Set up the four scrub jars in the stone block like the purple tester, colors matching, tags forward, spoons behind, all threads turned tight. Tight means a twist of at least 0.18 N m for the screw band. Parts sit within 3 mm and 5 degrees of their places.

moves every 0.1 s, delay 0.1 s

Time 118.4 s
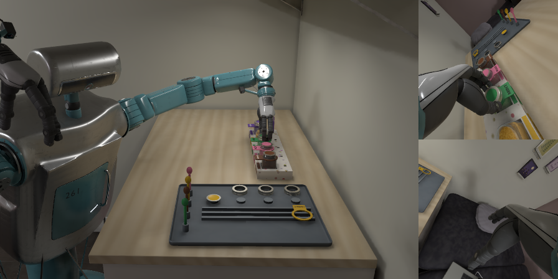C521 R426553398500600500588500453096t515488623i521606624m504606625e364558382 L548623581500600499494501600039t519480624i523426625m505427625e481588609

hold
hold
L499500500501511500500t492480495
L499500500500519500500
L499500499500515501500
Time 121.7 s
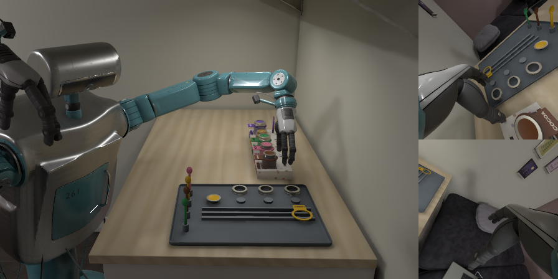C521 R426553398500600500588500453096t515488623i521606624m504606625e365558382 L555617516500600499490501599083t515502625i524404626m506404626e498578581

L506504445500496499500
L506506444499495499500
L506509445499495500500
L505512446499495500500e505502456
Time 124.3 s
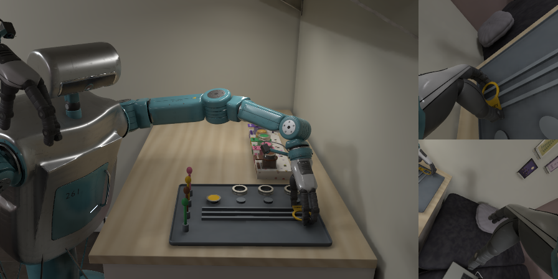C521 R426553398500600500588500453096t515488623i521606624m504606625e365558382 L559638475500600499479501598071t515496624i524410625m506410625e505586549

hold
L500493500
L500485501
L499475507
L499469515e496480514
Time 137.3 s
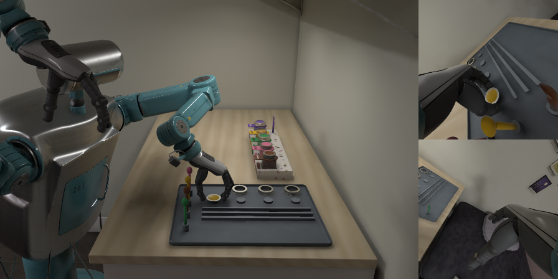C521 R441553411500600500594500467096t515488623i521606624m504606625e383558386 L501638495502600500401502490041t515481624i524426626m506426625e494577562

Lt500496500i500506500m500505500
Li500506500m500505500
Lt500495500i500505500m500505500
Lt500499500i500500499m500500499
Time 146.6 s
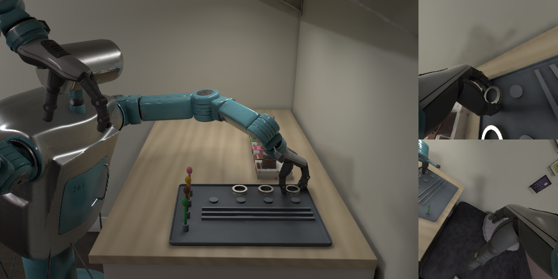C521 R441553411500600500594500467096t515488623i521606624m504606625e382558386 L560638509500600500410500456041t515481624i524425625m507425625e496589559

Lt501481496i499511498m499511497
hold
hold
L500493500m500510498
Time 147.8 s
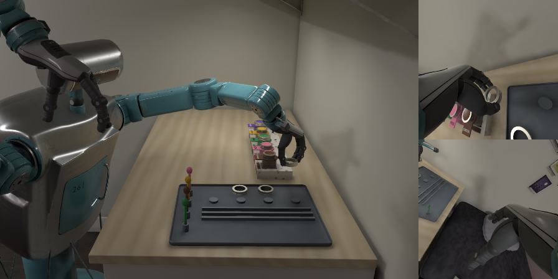C521 R441553411500600500594500467096t515488623i521606624m504606625e382558386 L558617524500600499424500435040t515480624i524426625m506426625e494578567

L494492550501481500500
L494496551500481500500e496495529
L494499551500482501500e493490529
L494499551500482501500e489484528
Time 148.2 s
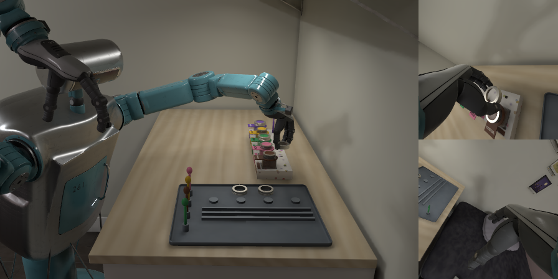C521 R441553411500600500594500467096t515488623i521606624m504606625e382558386 L555614545501600499445500417040t515480624i524426625m506426625e492575580

L494499551500481500500e489484525
L494498551500481500500e490488523
L494499551501482501500e491496523
L494500551501482501500e493501522
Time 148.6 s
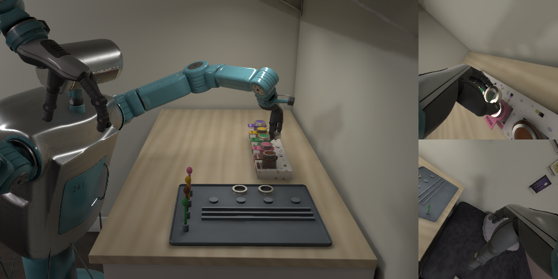C521 R441553411500600500594500467096t515488623i521606624m504606625e382558386 L552614567501600499469500405040t515480624i524426625m506426625e488571590

L494500551500481500500e492504521
L494500550500482500500e493505520
L494502548500483500500e493505518
L495504542500487500500e493505517
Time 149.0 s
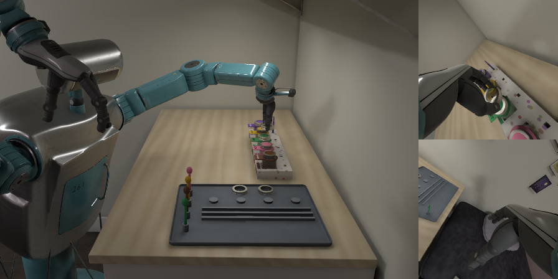C521 R441553411500600500594500467096t515488623i521606624m504606625e382558386 L550614588500600499495499400040t515480624i524426625m506426625e484572599

L496506534501492500500e494504513
L498508522
L499510511500499500500
L499508504
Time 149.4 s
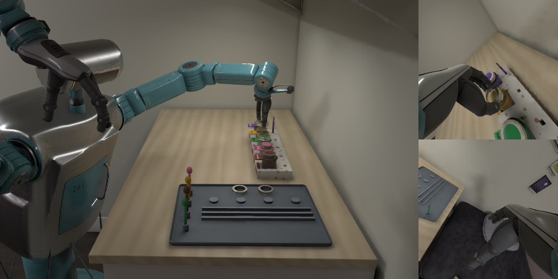C521 R441553411500600500594500467096t515488623i521606624m504606625e382558386 L548617601500600500506500400040t515480624i524426625m506426625e482574604

L500506501
L500503499501500500500
L500501499
hold
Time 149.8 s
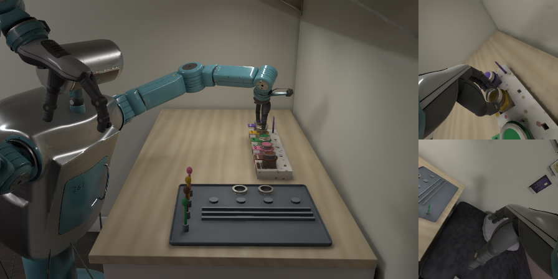C521 R441553411500600500594500467096t515488623i521606624m504606625e382558386 L548619601500600500506500400040t515480624i524426625m506426625e482575604

hold
L500504499
L500507499
L500507499
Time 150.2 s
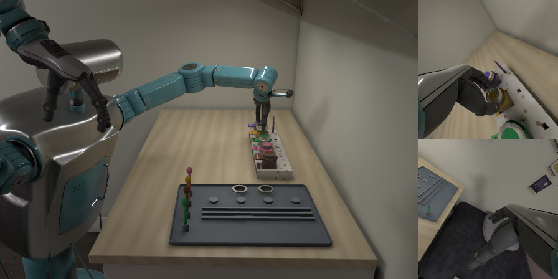C521 R441553411500600500594500467096t515488623i521606624m504606625e382558386 L548620601500600500506500400040t515480624i524426625m506426625e482576604

L500505500
L500503500
hold
hold
hold
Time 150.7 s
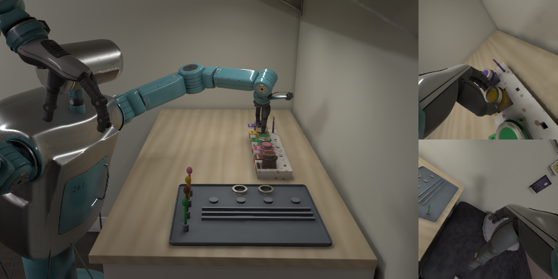C521 R441553411500600500594500467096t515488623i521606624m504606625e382558386 L548622601500600500506500400040t515480624i524426625m506426625e482576604

L500501500499512500500
L500501500499526500500
L500501500500541500500
L501501500500551500500e470510538
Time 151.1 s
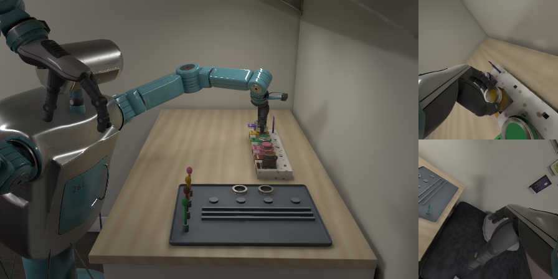C521 R441553411500600500594500467096t515488623i521606624m504606625e382558386 L548622601500600500473500404040t515480624i524426625m506426625e477578612

L500501500499555500500
L500501499499556500500
L500501499500556500500
L500501500500555500500
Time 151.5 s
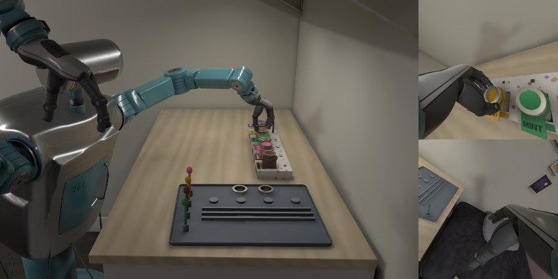C521 R441553411500600500594500467096t515488623i521606624m504606625e382558386 L548622601500600500411500453040t514480624i524426625m506426625e464585627

L500501500499554500500
L500501500499553500500
L500501500499552500500
L500501500500552500500
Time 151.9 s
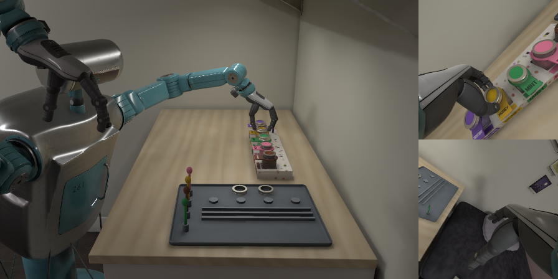C521 R441553411500600500594500467096t515488623i521606624m504606625e382558386 L548622601500600500404500528040t514480624i524426625m506426625e459589630

L500501500500552500500
L500501500500553500500t501482497i498510498m501510497
L500501499500548500500t501491499i499505500m501505499e532487473
L500501499500539499500t500500499i501500500m499500500
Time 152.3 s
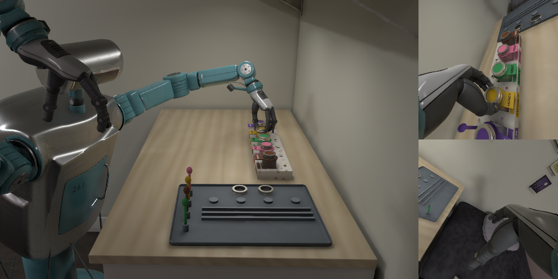C521 R441553411500600500594500467096t515488623i521606624m504606625e382558386 L548622601500600500448500585040t514482624i523427625m507426625e469586623

L500500499500525499500t500500499i501498500m499499500
L500501499500511500500t500501500i500498500m499498500
Lt500501500i500497500m500497500
Lt500502500i500496500m500496500
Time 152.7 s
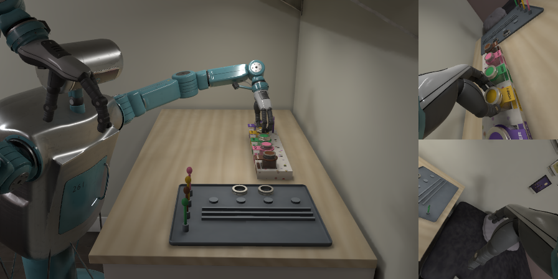C521 R441553411500600500594500467096t515488623i521606624m504606625e382558386 L548622601500600499468501595046t515485624i524424625m505424625e475584617

Lt500503500i500496500m501496500
Lm501497500
Li500498500
L500500501500493500500t501500500
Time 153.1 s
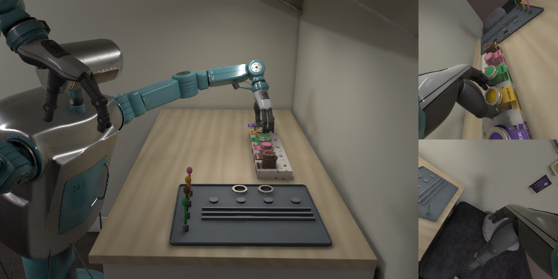C521 R441553411500600500594500467096t515488623i521606624m504606625e382558386 L548622601500600499468501595052t514487624i524420625m506420625e475584617

L500500501501481500500
L500500501501467500500
L500499501500456500500
L500499500499450500500
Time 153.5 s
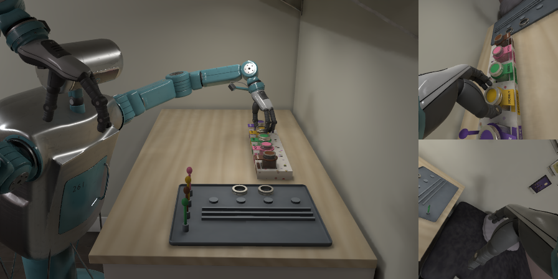C521 R441553411500600500594500467096t515488623i521606624m504606625e382558386 L548622601500600501431499572052t515487624i524420625m506420625e464587626

L500499499499448500500
L500500499499448500500
L500499500499448499500
Re500501500 L500499500500447499500e506492495
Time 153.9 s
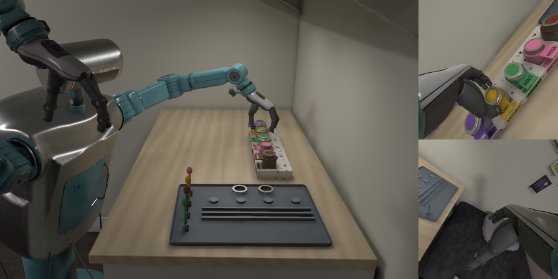C521 R441553411500600500594500467096t515488623i521606624m504606625e382558386 L548622601500600500400500506052t515487624i524420625m506420625e459590630

L501500500500446500500
L501499501500446500500
L500500501500446500500
L501500500500446500500e531481469
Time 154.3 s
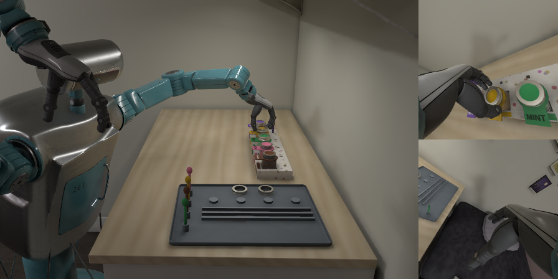C521 R441553411500600500594500467096t515488623i521606624m504606625e382558386 L548622601500600500425500434052t515487624i524420625m506420625e467583624

L501500499500446500500
L500500500500451501500t500494500i500506500m500506500
L500500500500461501500t500489500i500510500m500510500e523491469
L500500500500475500500t500495500i500502500m500502500
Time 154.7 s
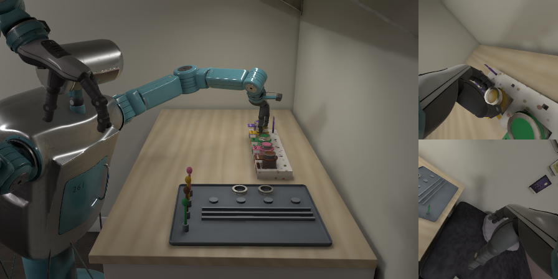C521 R441553411500600500594500467096t515488623i521606624m504606625e382558386 L548622601500600500484500401043t515483624i524425625m506425625e479578610

L500500500500488500500t501490499i499503500m500503499
Lt502483497i499506499m500506498
Lt502482496i499508498m500508497
L500500500500507500500t502480496i499511498m500510497
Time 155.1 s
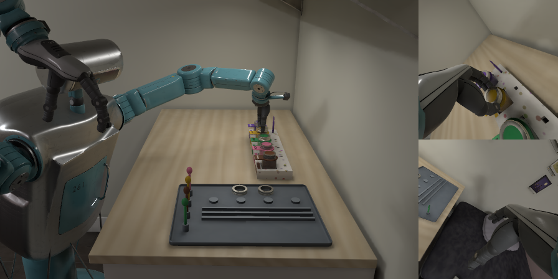C521 R441553411500600500594500467096t515488623i521606624m504606625e382558386 L548622601500600500495500400040t515480624i524425625m506425625e481577607

L500500500500518500500m500511497
L500500500500532500500
L500500501500544500500m500510498
L500500501500551499500e469513535
